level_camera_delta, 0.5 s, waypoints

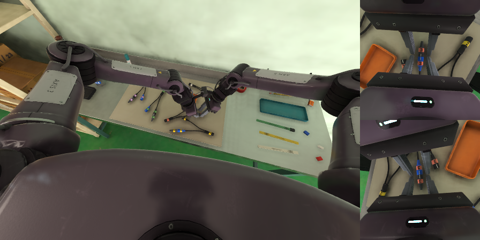R 122 597 353, -45 89 -12, -9 9 99, 32. L 93 596 349, 42 90 9, 11 5 -99, 32. Base. Camera 627, 0 89 45, 100 0 0

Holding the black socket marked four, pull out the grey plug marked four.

R498473489504466501500 L495474478498468498500 B500500500
